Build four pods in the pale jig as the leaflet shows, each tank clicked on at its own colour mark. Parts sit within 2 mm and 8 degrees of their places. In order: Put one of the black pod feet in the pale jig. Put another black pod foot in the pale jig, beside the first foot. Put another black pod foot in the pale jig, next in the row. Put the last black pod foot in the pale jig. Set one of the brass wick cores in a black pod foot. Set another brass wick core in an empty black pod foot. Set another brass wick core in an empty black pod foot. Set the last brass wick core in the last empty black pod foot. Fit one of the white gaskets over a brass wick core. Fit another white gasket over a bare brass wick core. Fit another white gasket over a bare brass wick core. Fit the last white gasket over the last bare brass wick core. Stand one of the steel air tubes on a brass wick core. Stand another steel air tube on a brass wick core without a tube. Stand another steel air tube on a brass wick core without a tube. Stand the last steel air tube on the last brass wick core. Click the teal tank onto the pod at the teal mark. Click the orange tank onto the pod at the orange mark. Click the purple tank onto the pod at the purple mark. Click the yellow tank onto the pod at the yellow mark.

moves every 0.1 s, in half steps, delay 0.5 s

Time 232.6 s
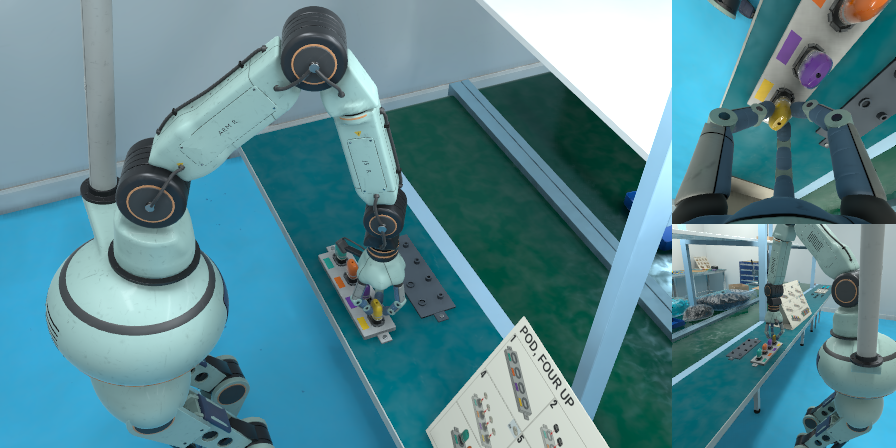C544 R527828531500600500590500543019t500480646i514508646m486508646e496683535

R500514500t500510496i488493494m512493493
hold
hold
Rm509491495
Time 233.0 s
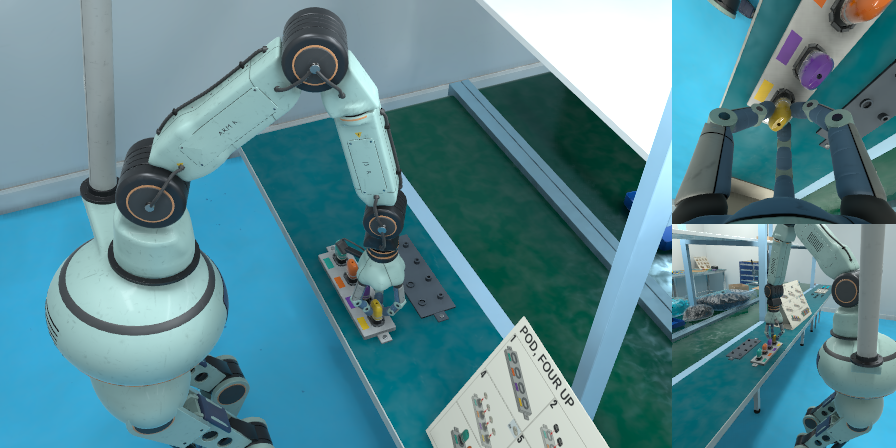C544 R527828531500600499590500543018t500480646i514508645m487508646e496684535

hold
Ri491491495m508491495
R500506500
R500502500
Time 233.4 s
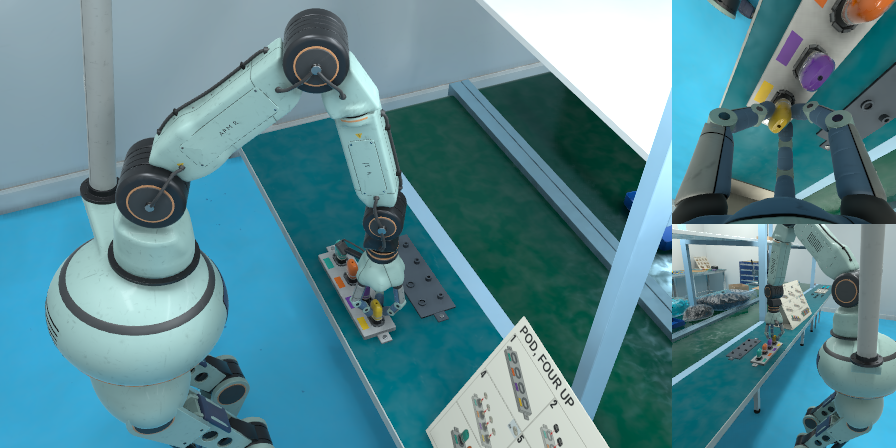C544 R527829531500600499590500543017t500480646i512509645m489509645e497684535

R500498500i492490495
R500496500
R502496501
R503496500
Rt500512495i492491495m507491496
R500498500
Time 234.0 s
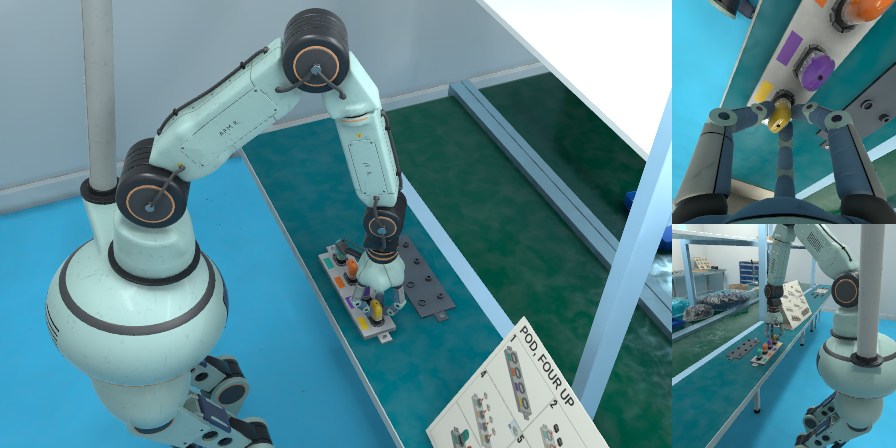C544 R527829531500600499590500543017t500480646i512509645m489509645e497684535

hold
hold
R498502499500496500500
R498504499500494500500
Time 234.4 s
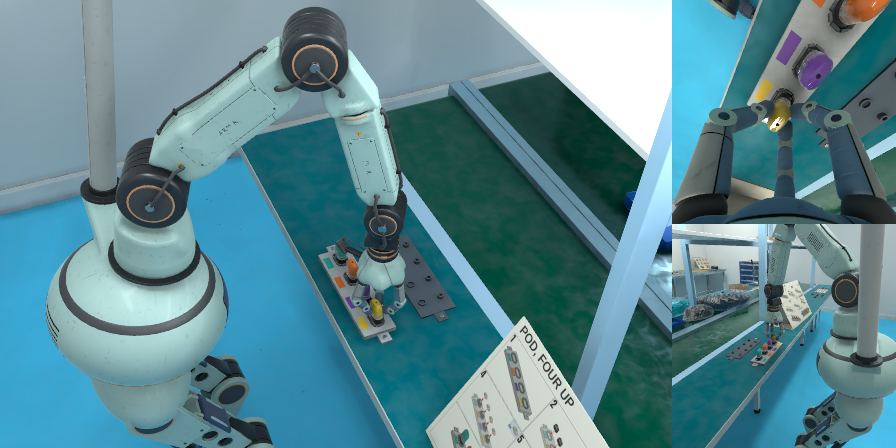C544 R527828531500600500591500543017t500479647i513508645m489508645e496684535

R500506500m506490495
R500506500
hold
hold
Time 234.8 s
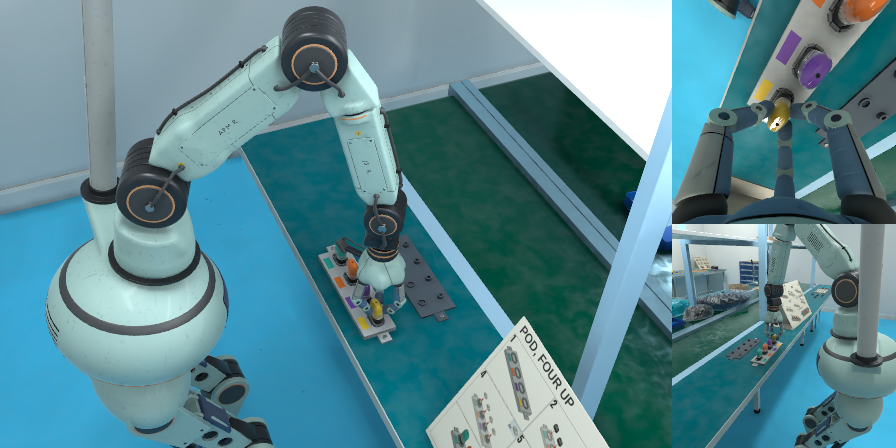C544 R527828531500600500590500543017t500479647i513508645m489508645e496684535

Rt500509496i494493496m505494496
Rt500503499i498498499m501498499
Rt500499500i501501500m499500500
Rt500497500i503502500m497501500
